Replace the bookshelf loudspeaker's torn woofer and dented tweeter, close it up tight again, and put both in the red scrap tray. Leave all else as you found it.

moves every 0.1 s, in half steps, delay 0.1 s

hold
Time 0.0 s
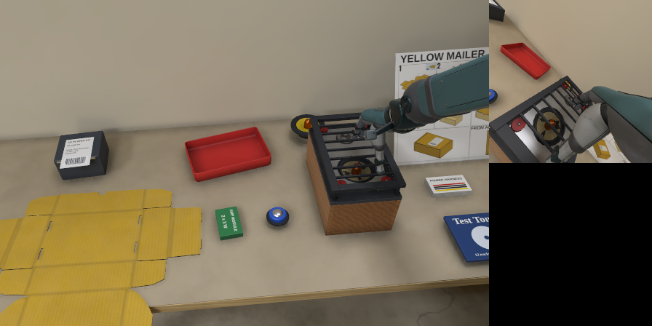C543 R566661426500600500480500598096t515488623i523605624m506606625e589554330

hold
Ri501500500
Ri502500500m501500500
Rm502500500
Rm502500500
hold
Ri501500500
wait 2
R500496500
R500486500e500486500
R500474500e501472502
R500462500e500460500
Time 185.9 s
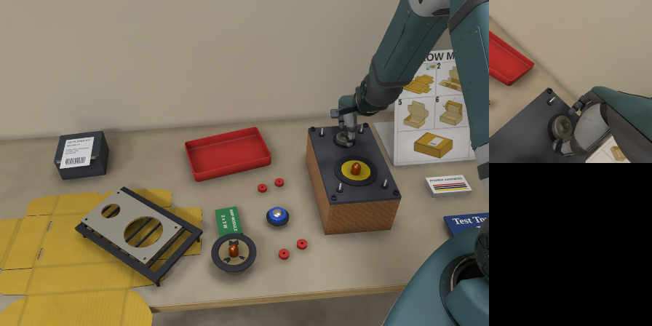C543 R560675458500600499491501600036t515512624i515582625m506544574e570547385

hold
R500500500
Rt500513500i500488500
hold
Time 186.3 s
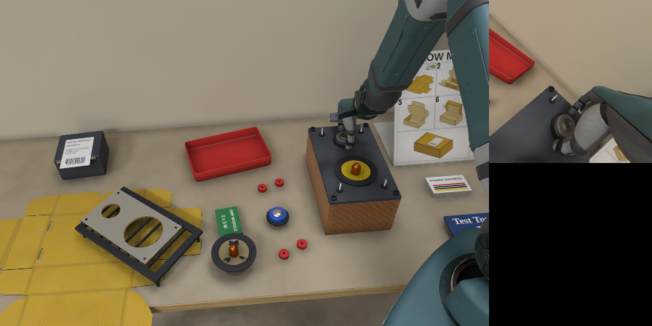C543 R560678458500600500491500600036t515512624i515582625m506544574e570549386

Rt500501500i500499500
Rt501506499i501495499m500500499
Rt501507499i501494499m500500497
Rt501510499i501491499
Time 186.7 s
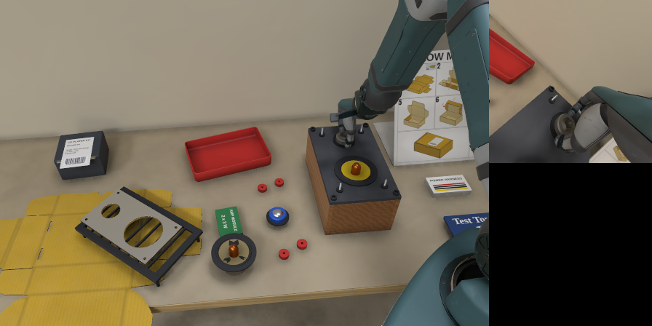C543 R560678458500600500491500600026t515519624i515575625m506544574e570549386

Rt501510498i501490498m500500497
Rt501512498i501488498m500500497
Rt501512498i501487498m500500497
R500494500t501513497i501486497m500500497
R500480500t501515497i502485497m500500497
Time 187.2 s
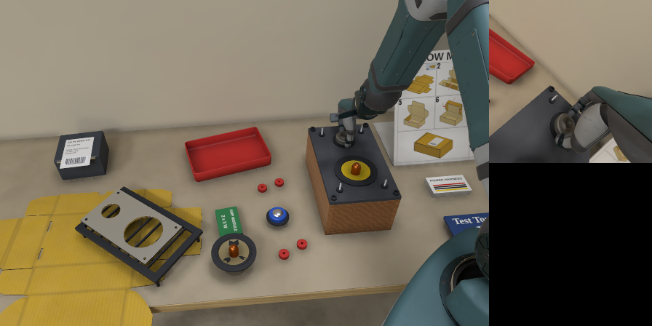C543 R560678458500600500491500600023t515521624i515574625m506544569e570549386

R500468500t501516497i502483496m500500497
R498460500
R486452499500498500500t501518496i502481495m500501498
R466444498500494500500
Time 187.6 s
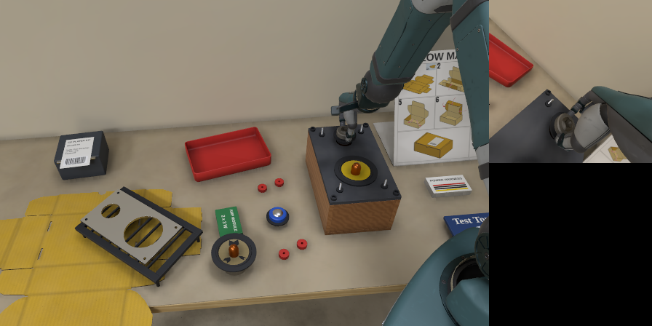C543 R560672458500600500491500600023t515521624i515574625m506544566e570545383

R439448497500488500500t501520496i502479495m500501498
R415466493500484500500
R400484490500480500500
R392496486500478500500
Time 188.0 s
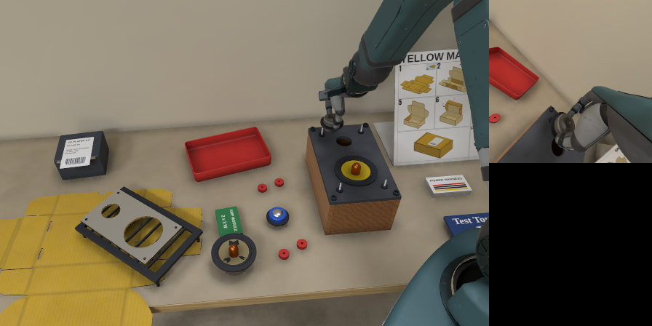C543 R548662457500600500483500599023t515522624i515574626m506545564e566539377

R394500480500480500500
R395500474500480500500
R394498470500480500500
R395498468500480500500
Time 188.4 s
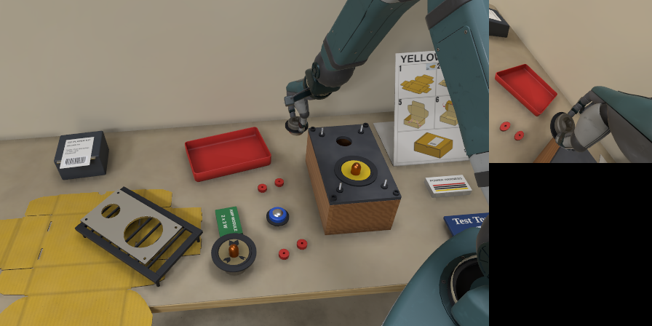C543 R529662454500600500470500595023t515522624i515574626m506545563e556540376

R398502464500480500500
R401506459500480500500
R409524459500482502500
R423550462500484502500
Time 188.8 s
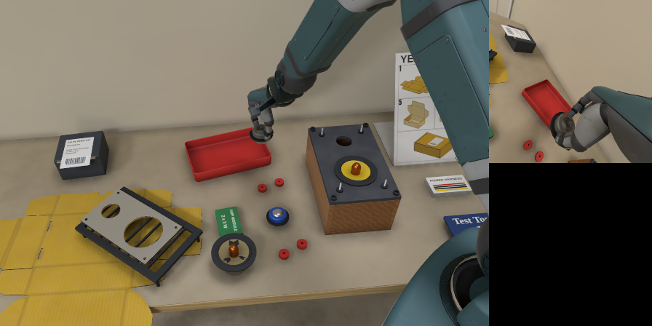C543 R505662447501600500454501589023t515522624i515574626m506545563e547541373

R443576471500488502500
R467592484
R487600493
R497604497
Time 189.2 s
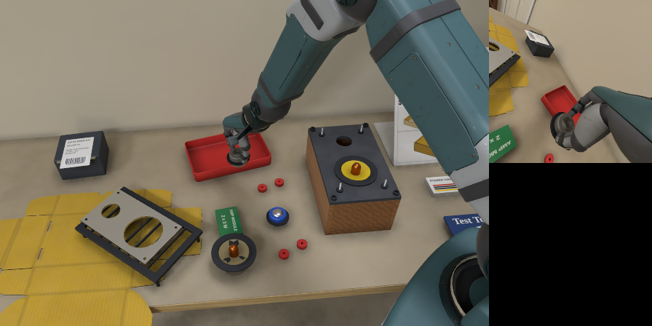C543 R493677441500600499447501585023t515522624i515574626m506545563e538551377

R498598500
R500586500
R500564498
R502540499
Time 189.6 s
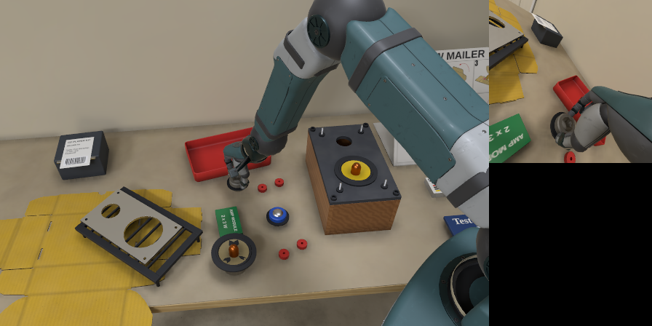C543 R492698441500600499447501585023t515522624i515574626m506545563e533567384

R502520500
Rt500519495m500500499
hold
hold
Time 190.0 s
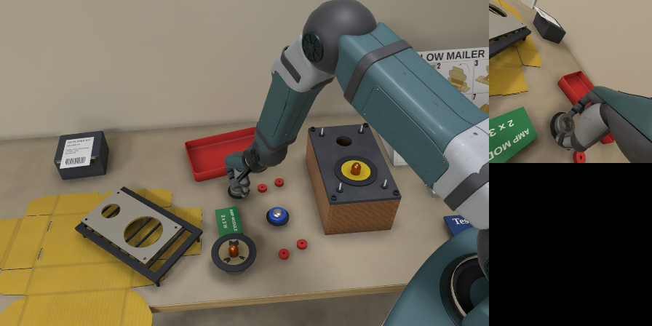C543 R493703440500600500447500585023t515522624i515574626m506545563e532572385

R500502500t501510498i502489498
Rt501500500i500501500m500500501
Rt501498500i500502500
Rt500496500i499504500
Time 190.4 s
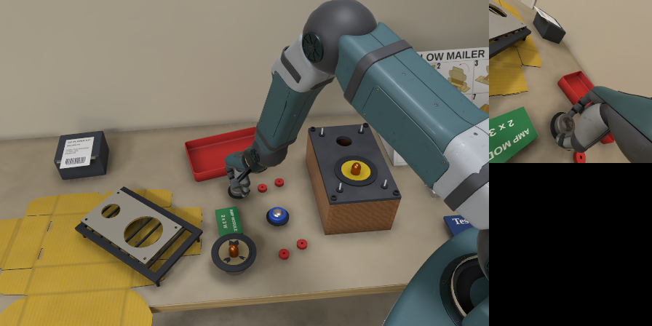C543 R493704440500600500447500585024t514521624i515574626m506545563e532572385

Rt500493500i500507500m500499503
Rt500493500i500507500m500499506
Rt501496500i501506500m500500506
Ri501500500m500500506
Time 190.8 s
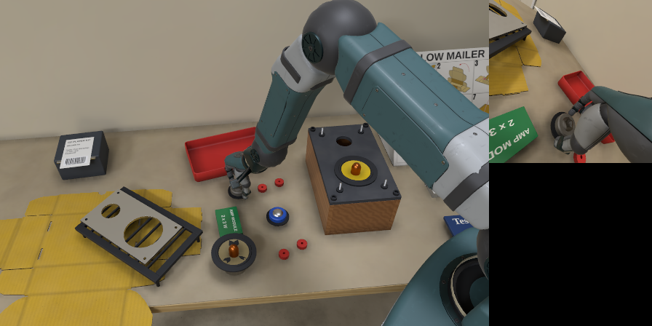C543 R493704440500600500447500585032t515515624i515580626m506544566e532572385

R500490500i500498500m500500505
R500476500i500497500
R500456500t500501500m500500502
R500436500
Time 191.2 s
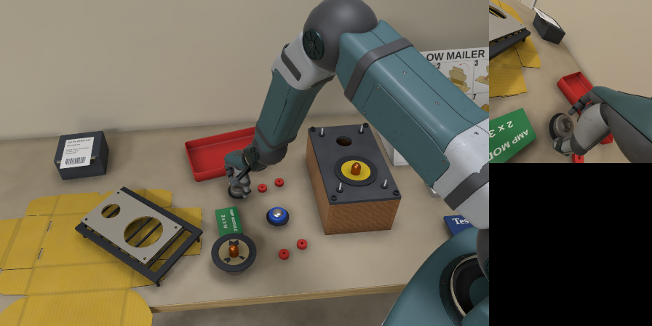C543 R492701441500600500447500585034t515514624i515580626m506544573e533570385

R500414500t500498500i500502500
R502400499
R510394492
R526398480
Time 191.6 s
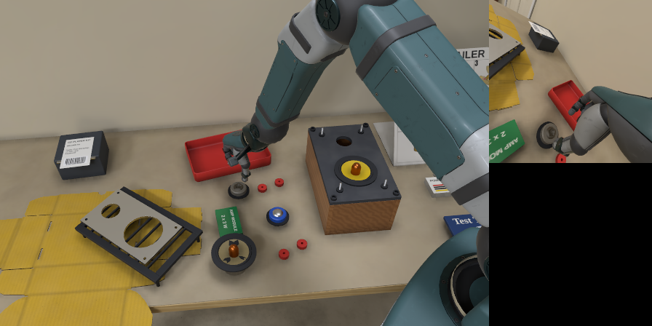C543 R492687441500600500447500585034t515513624i515580626m506544574e536556379

R544418464500502500500
R565446446500506500500
R576482436498506500500
R578512433498506500500
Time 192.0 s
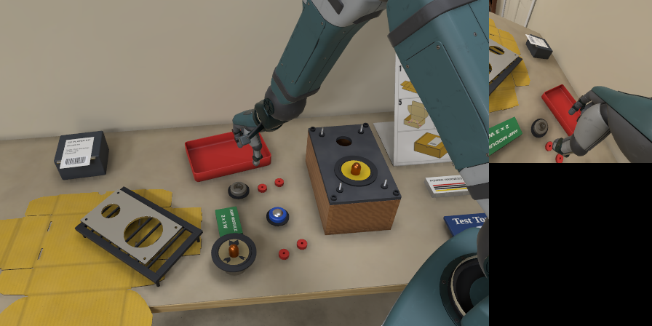C543 R499668435500600501448499585036t515512624i515582626m506544574e544540370

R566544442498506500500
R547576458498504500500
R529598476
R513606491500502500500
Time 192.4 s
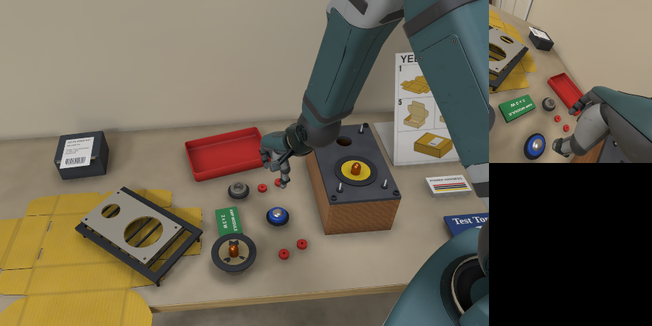C543 R514672421500600500452500588036t515512624i515582626m506544574e546539371

R505594497
R502572499500500500500
R500544500
R500518500
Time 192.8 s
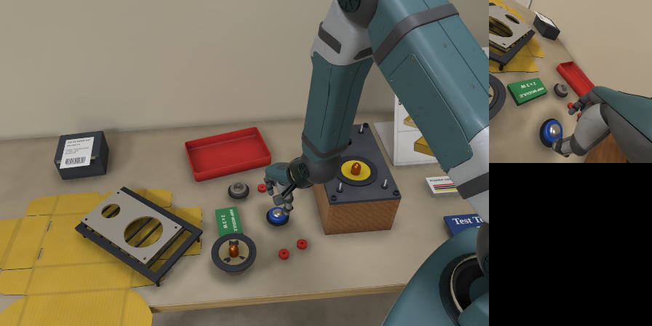C543 R517695419500600500453500588036t515512624i515582626m506544574e541555382

hold
hold
hold
hold
R500516500
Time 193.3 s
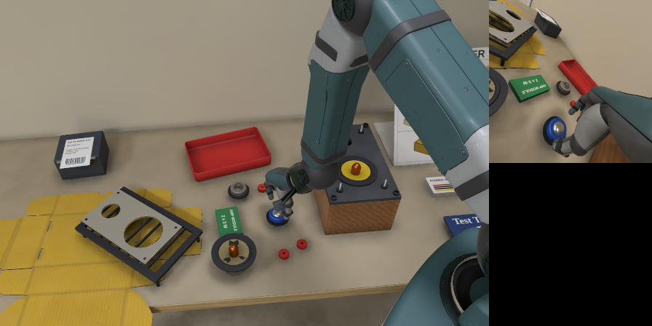C543 R517697419500600500453500588036t515512624i515582626m506544574e540557383

R499532498
R498534500
R498526500
R500514498
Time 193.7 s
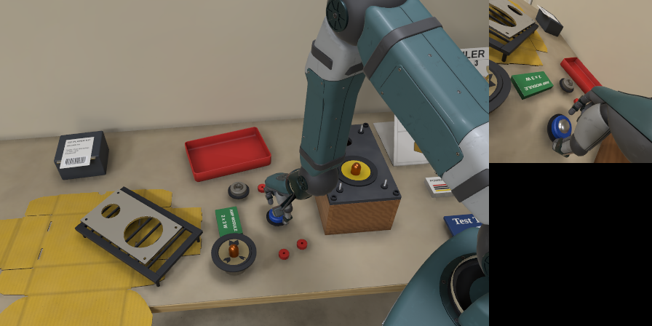C543 R516702419500600500453500588036t515512624i515582626m506544574e539562385

hold
hold
Rt500506500i500494500
Rt500512500i500488500
R500500500t500504500i500495500
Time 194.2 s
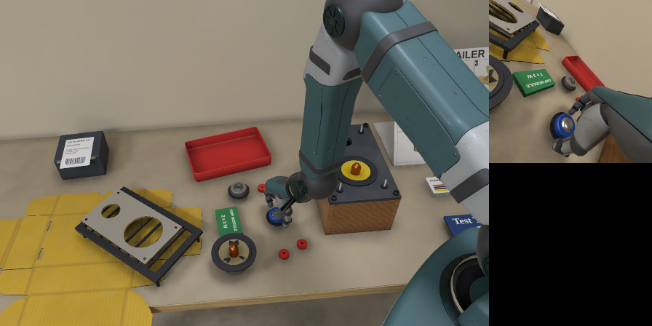C543 R517704419500600500453500588035t515513624i515580626m506544574e539564385

Rt500507499i500494499
Rt500508499i501493499m500500498
Rt501510499i501492499m500500497
Rt501510498i501491498m500500497
Rt501512498i501489498m500500497
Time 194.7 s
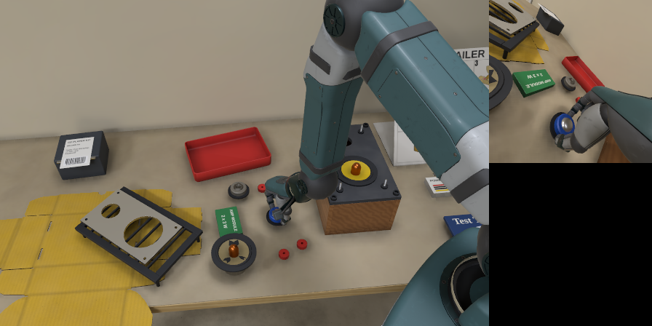C543 R517704419500600500453500588024t515520624i515573625m506544572e539564385

Rt500513498i501487498m500500497
R500498500t501514498m500500497
R500486500t501515497i502485497m500500497
R500466500t501516497i502482496m500500497
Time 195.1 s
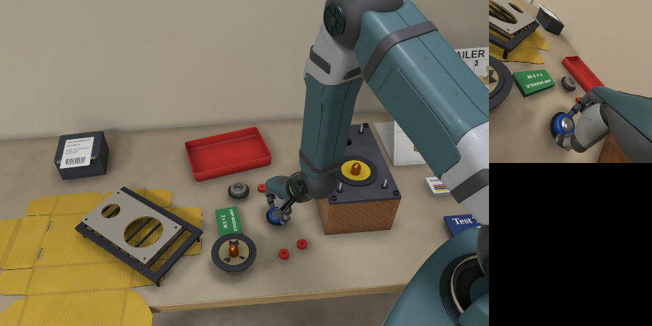C543 R517703419500600500453500588023t515521624i515573626m506544568e539563385

R500436500t501517496i502481495
R500412500
R500398500t501519496i503479495m500501498
R501392502t501520495i503478494
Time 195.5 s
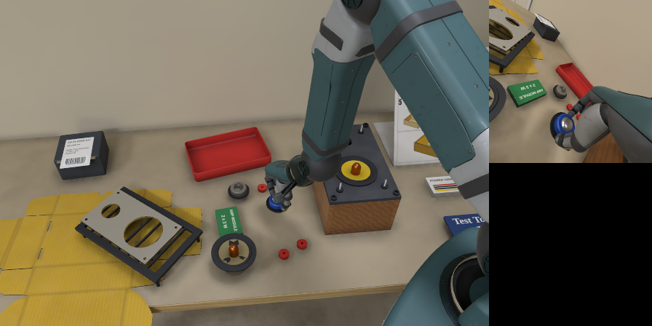C543 R516688419500600500453500588023t515521624i514573626m506544565e542552380

R506394510500502500500
R515400522500506500500
R532420545500512500500
R550444564498516500500
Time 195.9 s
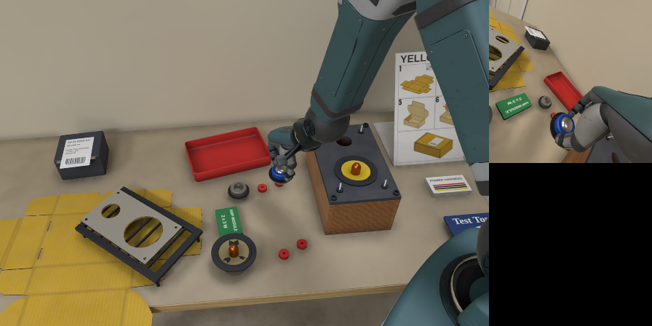C543 R519667422500600500456499590023t515521624i514573626m506545564e550535368

R563472578498520500500
R573492580500522500500
R581500580500522500500
R585500575500520498500
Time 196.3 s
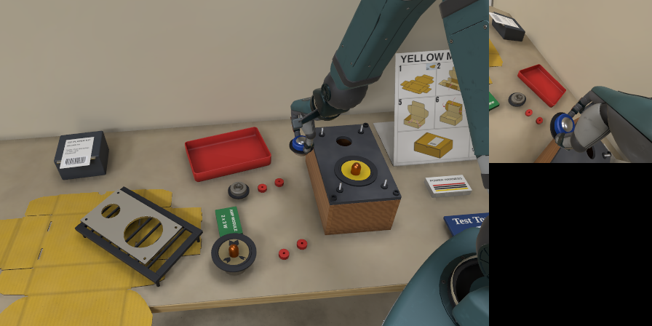C543 R530661436500600500468500595023t515521624i514573626m506545564e558532368

R588500569502520499500
R591504566502522500500
R588518559500520500500
R581534549500516498500
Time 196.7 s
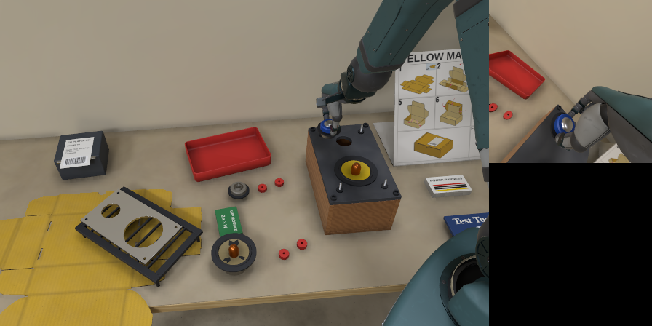C543 R548662451500600500483500599023t515521624i514573626m506545564e565536374

R554542532502510499500
R527542515502506500500
R512526503
hold
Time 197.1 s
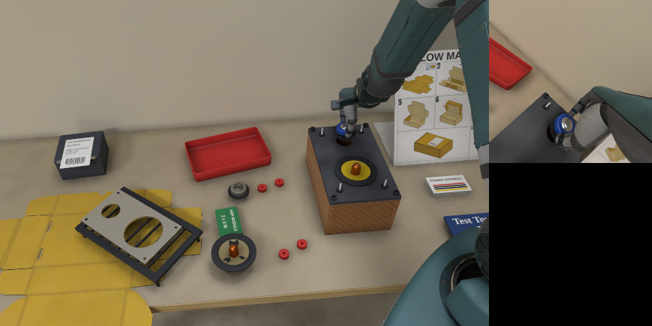C543 R560671458500600500492500600023t515521624i514573626m506545564e570543382

hold
Rt500520495i504478494m500500499
hold
hold
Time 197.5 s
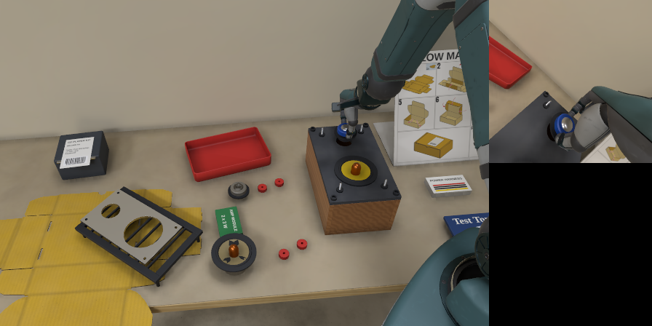C543 R560671458500600500492500600023t515522624i515573626m506545563e570544382

hold
R498508500
R498518500
R500524500
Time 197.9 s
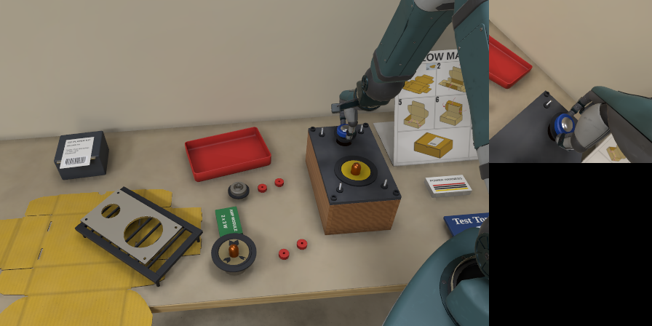C543 R560672458500600500492500600023t514522624i515573626m506545563e570544383

R500526498
R500520498
R500514500
hold
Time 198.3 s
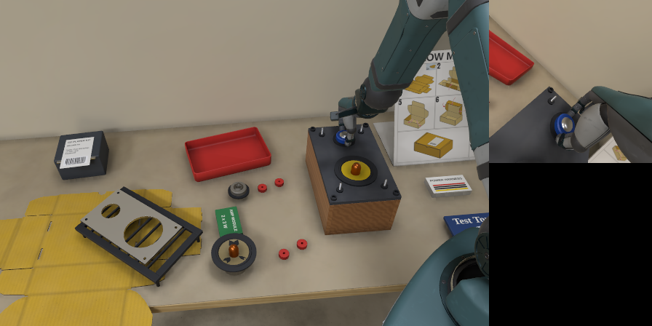C543 R560677458500600500492500600023t514522624i515573626m506545563e570548385

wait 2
Rt502515497i502484496
Rt500505499i500494499
Rt500499500i500501500
Rt500497500i500503500
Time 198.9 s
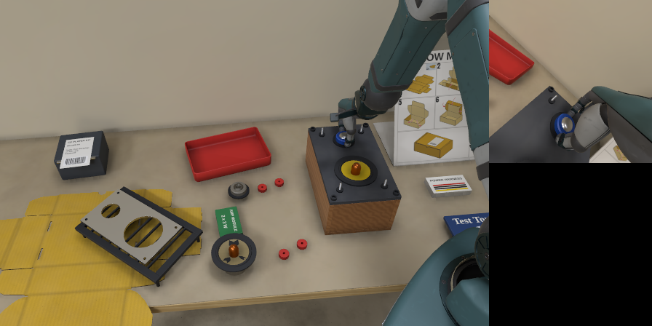C543 R560677458500600500492500600023t514521624i515574626m506545563e570548386

Rt500495500i500505500
R500500500t500493500i500507500m500499505
Rt501495500i500504500m500500506
Rt501498500i500501500m500500506
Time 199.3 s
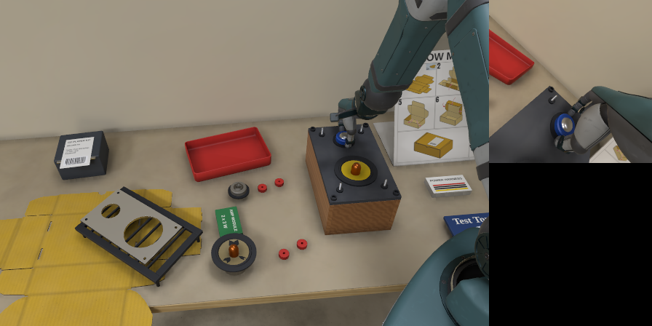C543 R560677458500600500492500600031t514516624i515579626m506545564e570548386

R500498500m500500506
R500486500m500499505
R500470500m500499504
R500462498
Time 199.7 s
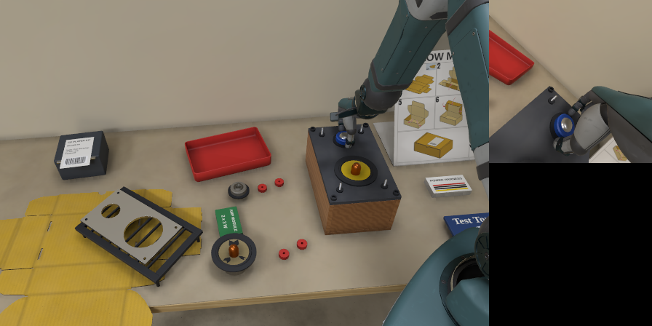C543 R560676458500600500492500600033t515514624i515580626m506544572e570548385

R500462498
R500476500
hold
hold
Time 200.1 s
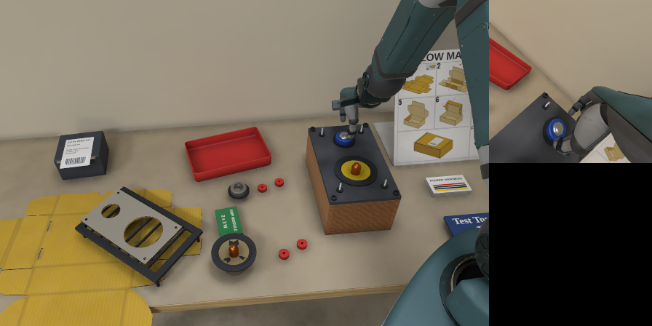C543 R560669458500600500492500600033t515514624i515580626m506543574e570543381

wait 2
Rt500499500i500501500m500500501
Rt500494501i502508501m499501512
Rt500485501i505515501m498515535
Rt500478499i506522498m499537546
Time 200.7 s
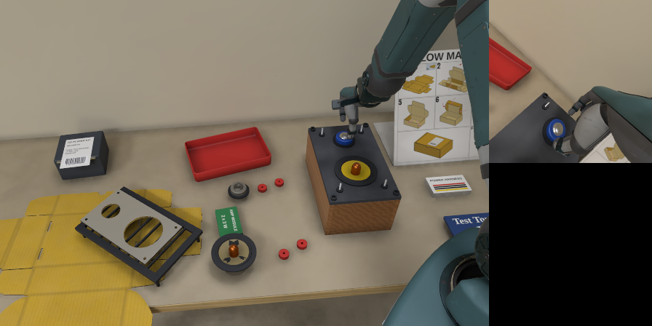C543 R560669458500600500492500600035t515513625i516582626m506543577e570543381

Rt500480498i506515499m501557537
Ri504511498m502547517
Rm502529502
hold
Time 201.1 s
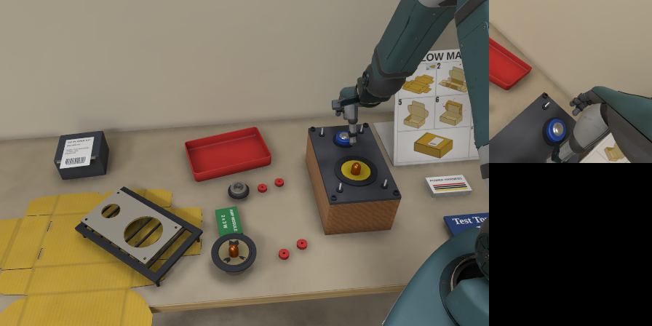C543 R560669458500600500492500600096t515489623i523604625m506595627e570543381

hold
R483486502500496500500t500516501i500488501m500488500
R462476505500492500500
R430480507500486500500t500514500i501487500m500488500
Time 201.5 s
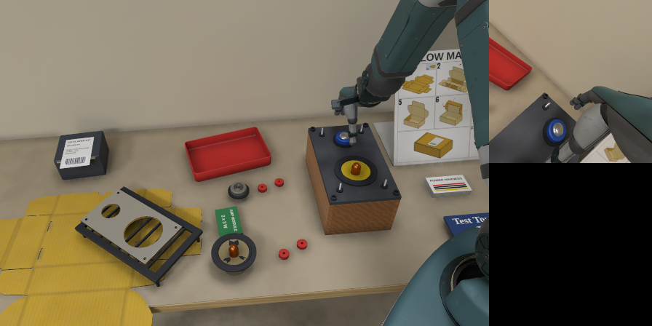C543 R559668458500600500491500600096t515491624i523603625m507603625e570542381

R407490510502482500500t500512500i501489500m500488500
R393498506502480500500t500507500i500488500m500488500
R390500502502480500500t500507500i500490500m500489500
R390500495500482502500t500505500i500495500m500495500
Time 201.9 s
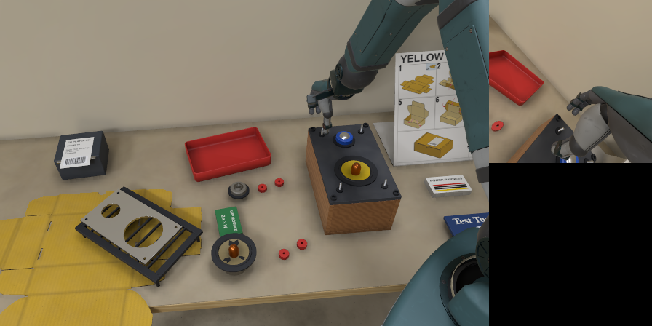C543 R541666460500600501479499598061t515509624i524585625m507585625e562543380

R389500491500482502500t500503500i500499500m500499500
R389500489502480500500t501509500i500496500m500497499
R390500485502480500500t500502500i500498500m500498500
R392500479501482502500t501509499i499494499m500494499
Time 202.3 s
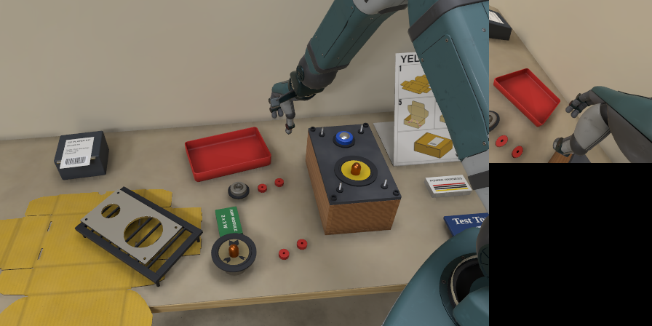C543 R518666459500600501465499594051t515515624i524580625m506580625e552546380

R391498475501482502500t500497500i500501500m500501500
R392500471501482502500
R395500468502482500500
R396500464500482500500
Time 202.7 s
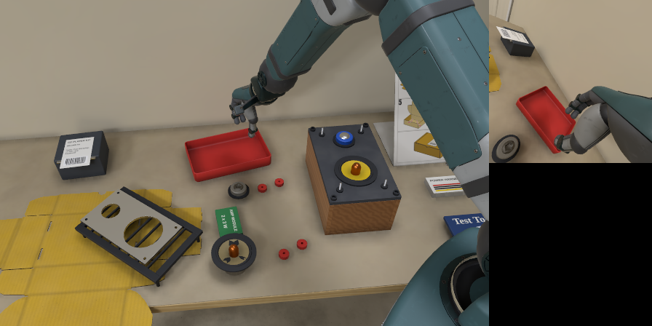C543 R496666455498600502453498588047t515517624i524578625m506578625e542549378

R397500460500482502500
R400500457501482502500
R400500453501482502500
R401500449501482502500
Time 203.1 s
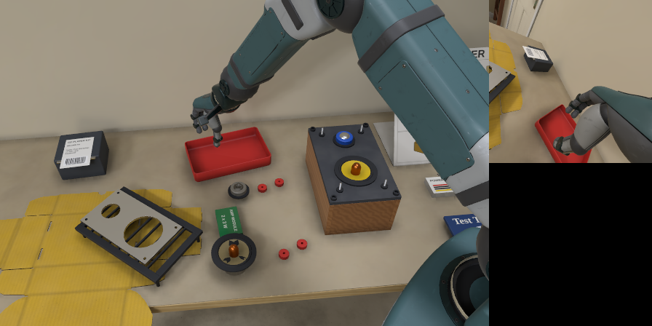C543 R474666447498600502441497581050t515515624i524579625m506580625e533552374

R404498447500482502500
R405500443500482502500
R408500440500484502500
R411500437500484502500
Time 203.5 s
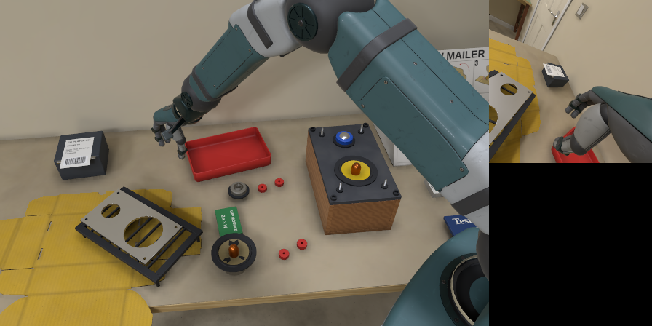C543 R453666436497600502431496572050t515515624i524579625m506580625e524556370

R413500435501482502500
R416510432501482502500
R422524431500484502500
R436552443500488502500
